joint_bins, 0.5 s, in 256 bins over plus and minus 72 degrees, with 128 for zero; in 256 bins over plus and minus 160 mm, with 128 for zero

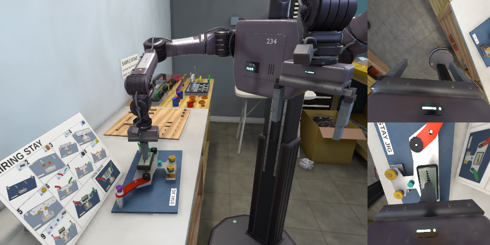R joints 85 44 -104 87 -72 -3 88, 502 -239 959, 0 0 -100, 72 -70 0, 0. L joints -26 138 34 104 -76 40 134, 457 304 1248, 0 0 -100, 0 -100 0, 110. Torso joints 855. Base. Camera 934 472 1441, -62 -69 -39, -74 67 -2

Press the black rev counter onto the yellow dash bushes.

136 132 128 138 123 130 133 93 131 126 128 131 127 127 129 255 128 128 128 128
